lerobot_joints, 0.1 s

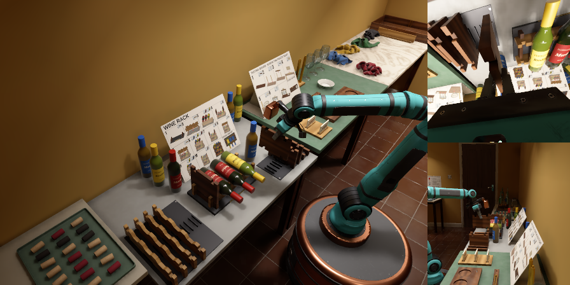R joints -43 -22 118 -16 66 42, 424 257 229, 41 3 -91, -8 100 0, 14. Base. Camera -187 1205 1085, 57 -52 -64, -67 -75 1
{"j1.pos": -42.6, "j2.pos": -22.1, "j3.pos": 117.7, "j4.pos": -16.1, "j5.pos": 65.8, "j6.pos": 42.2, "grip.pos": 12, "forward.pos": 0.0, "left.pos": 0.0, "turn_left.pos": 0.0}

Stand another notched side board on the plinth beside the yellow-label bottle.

{"j1.pos": -45.5, "j2.pos": -14.5, "j3.pos": 110.4, "j4.pos": -16.8, "j5.pos": 66.2, "j6.pos": 45.0, "grip.pos": 0, "forward.pos": 0.0, "left.pos": -0.1, "turn_left.pos": 0.0}
